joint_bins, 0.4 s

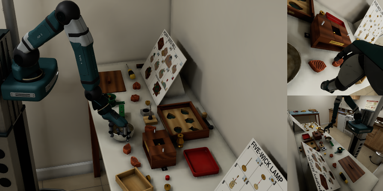R joints 21 40 130 -28 0, 490 -148 86, 0 0 -100, 93 -36 0, 42, tips 15 8 125, 15 86 125, 6 44 75. Torso joints 781. Base. Camera 755 -1716 1245, -9 85 -51, 100 10 -1

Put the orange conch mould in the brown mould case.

117 156 106 120 83 86 128 130 128 128 123 128 128 128 128 128 128 128 128
